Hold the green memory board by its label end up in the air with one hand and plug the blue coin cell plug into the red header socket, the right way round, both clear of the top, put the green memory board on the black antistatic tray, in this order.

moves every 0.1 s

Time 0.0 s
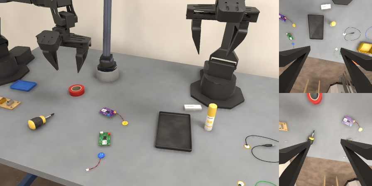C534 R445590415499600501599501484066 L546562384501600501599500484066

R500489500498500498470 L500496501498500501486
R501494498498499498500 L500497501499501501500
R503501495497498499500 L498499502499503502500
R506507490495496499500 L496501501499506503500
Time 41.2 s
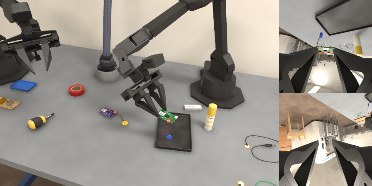C534 R434577387543539419590486541030 L520608384561563453561500579034

L517516503497474498500
L513521505498475498500
L510525510499479498500
L509526518499484497500
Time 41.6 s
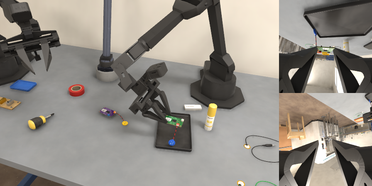C534 R434577387543539419590486541030 L525615386573561469538501592034

L508521526499489499500
L508512532498494502500
L507510534
L505513532499499502500
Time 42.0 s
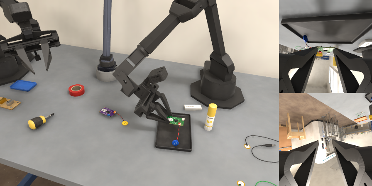C534 R434577387543539419590486541030 L528622394577559476529501596034

L504513526500500501500
L503512519500500500500
L503509512
hold
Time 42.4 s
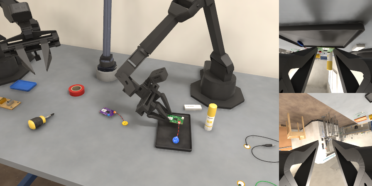C534 R434577387543539419590486541030 L529626401577559477528501596034

hold
hold
hold
L500500501
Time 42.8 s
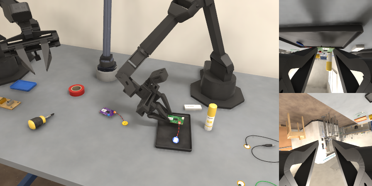C534 R434577387543539419590486541030 L529627402578559477528500596034

hold
hold
hold
hold
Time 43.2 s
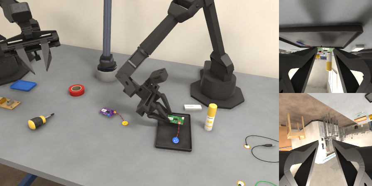C534 R434577387543539419590486541030 L529627402578559477528500596034

hold
hold
hold
hold
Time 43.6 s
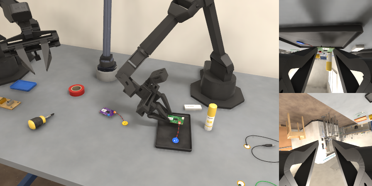C534 R434577387543539419590486541030 L529627402578559477528500596034

hold
hold
hold
hold
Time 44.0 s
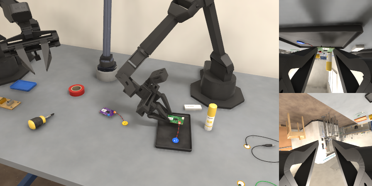C534 R434577387543539419590486541030 L529627402578559477528500596034

hold
hold
hold
hold
L501503500
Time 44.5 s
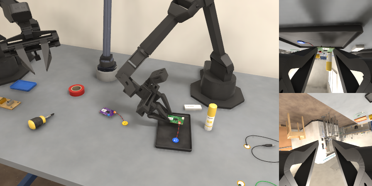C534 R434577387543539419590486541030 L529627402578559477529500596034

L501506500
L502511499
L503513499499500500500
L503512499
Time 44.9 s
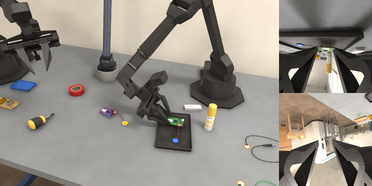C534 R434577387543539419590486541030 L529630402577559477529501596034

L502509499
hold
hold
hold
L498496499499500501500
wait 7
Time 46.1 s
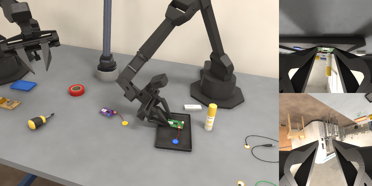C534 R434577387543539419590486541030 L530632402577559476529501596034

L498496499499500501514
hold
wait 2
L497494499499500502500
L493487497499500503500
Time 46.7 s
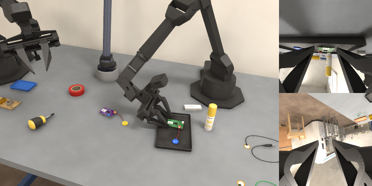C534 R434576387543539419590486541030 L530632402577559476529501596048

L489478497498500505500
L485467499498500506500
L481457501
L476449505
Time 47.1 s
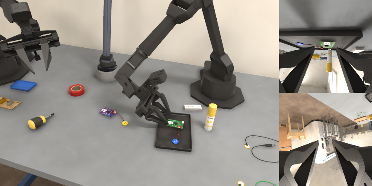C534 R433576387543539419590486541030 L528627402577559476528501596048

L472444507
L469444508
L470448508
L475460507499500504500
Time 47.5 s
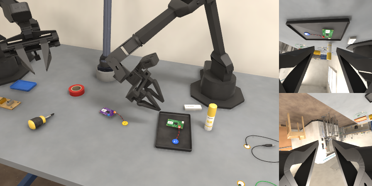C534 R433576387543539419590486541030 L520614404577559476528502596048

L481471506499500503500
hold
hold
hold
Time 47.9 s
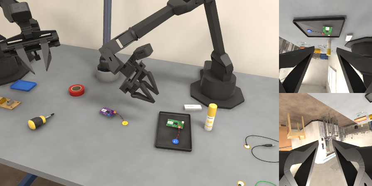C534 R433576387543539419590486541030 L516609405577560476528502596048

hold
hold
hold
hold
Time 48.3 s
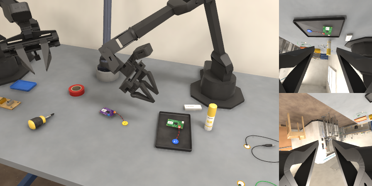C534 R433576387543539419590486541030 L516609405577560476528502596048

hold
hold
hold
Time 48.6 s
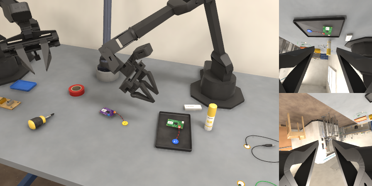C534 R433576387543539419590486541030 L516609405577560476528502596048

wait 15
L497492500
done
